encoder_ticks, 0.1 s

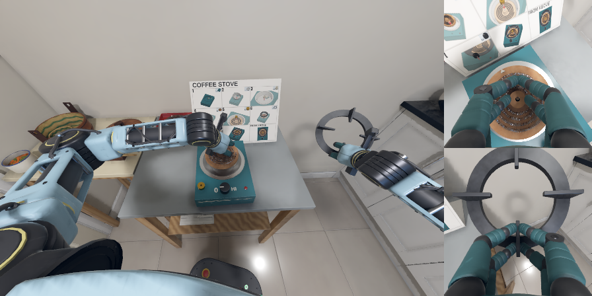R joints 41 69 -49 120 26 -62 155, 580 -321 149, 81 -13 -58, -16 -99 0, 0, tips 19 -8 131, 19 7 130, -19 8 130, -19 -7 130. L joints 70 47 -74 123 49 -81 151, 503 106 139, 55 -13 -83, -23 -97 0, 0, tips 19 5 130, 19 -5 130, -19 -18 130, -19 18 130. Torso joints 711. Base. Head 14 48. Camera 131 18 559, 65 16 -75, 24 -97 0
2518,2836,1485,3410,2340,1340,3812,0,19,-8,131,19,7,130,-19,8,130,-19,-7,130,2843,2582,1203,3453,2606,1129,3761,0,19,5,130,19,-5,130,-19,-18,130,-19,18,130,711,0,0,2048,2208,2594

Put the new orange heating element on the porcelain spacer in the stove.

2516,2838,1486,3414,2334,1342,3816,0,19,22,111,19,-36,86,-19,-35,89,-19,36,90,2837,2582,1201,3452,2597,1134,3770,0,19,-14,118,19,23,110,-19,13,113,-19,-13,113,711,0,0,2048,2207,2594
